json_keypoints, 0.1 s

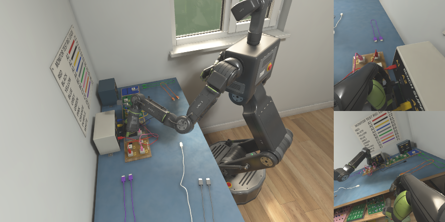R 276 1 134, -49 72 -50, 82 57 0, 9, tips 18 30 106, 18 64 108, 7 43 74, -10 40 66, -21 39 59. L 422 631 60, 55 30 -78, 77 -53 34, 2, tips 17 -34 106, 18 -57 109, 6 -45 62, -10 -43 55, -22 -42 50. Base. Camera -378 1005 898, 56 -52 -65, -72 -68 -9
{"right": {"points": [334.8, -85.2, 193.1, 263.9, -7.5, 133.6, 287.7, 8.9, 133.6], "thumb": [17.5, 29.8, 106.2], "index": [17.6, 64.0, 107.6], "middle": [6.6, 43.4, 74.0], "ring": [-9.7, 40.3, 66.2], "little": [-21.5, 38.9, 59.3]}, "left": {"points": [355.7, 594.7, 153.2, 430.2, 624.8, 63.4, 413.3, 636.4, 55.9], "thumb": [17.1, -34.2, 106.4], "index": [18.3, -56.8, 108.7], "middle": [6.4, -45.2, 61.6], "ring": [-10.1, -43.2, 55.1], "little": [-22.1, -42.0, 50.4]}, "base": [0.0, 0.0, 0.000]}

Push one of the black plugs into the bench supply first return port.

{"right": {"points": [335.2, -85.0, 193.0, 264.1, -7.4, 133.5, 288.2, 9.2, 133.5], "thumb": [17.4, 29.1, 105.9], "index": [17.4, 64.2, 107.5], "middle": [6.6, 43.4, 73.7], "ring": [-9.8, 40.3, 65.5], "little": [-21.3, 38.8, 59.2]}, "left": {"points": [361.5, 606.4, 161.1, 432.3, 629.4, 66.4, 416.7, 639.9, 59.5], "thumb": [18.6, -45.7, 100.9], "index": [20.8, -45.4, 102.2], "middle": [6.3, -45.2, 62.7], "ring": [-10.1, -43.3, 56.2], "little": [-21.7, -42.0, 50.6]}, "base": [-0.1, 0.1, 0.000]}
